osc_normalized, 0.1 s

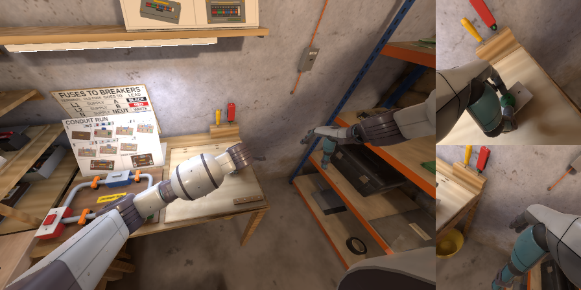R 501 -481 1062, 0 0 -100, 100 0 0, 119, tips 21 -14 152, 30 130 154, 6 130 155. L 590 -152 901, 0 0 -100, -100 -5 0, 14, tips 24 -33 133, 26 -81 135, 9 -54 80. Base. Head -8 45. Camera 139 -12 1528, 70 -10 -71, -14 -99 0

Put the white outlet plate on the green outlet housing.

[0.000, 0.000, 0.000, 0.000, 0.000, 0.000, -1.00, 0.000, 0.000, 0.000, 0.000, 0.000, 0.000, 0.000, 0.000, 0.000, -0.031, 0.084, 0.045, -0.001, -0.003, -0.097, 0.99, 0.000, 0.000, 0.000, 0.000, 0.000, 0.000, 0.000, 0.000, 0.000, 0.000, 0.000, 0.000, 0.000, 0.000]
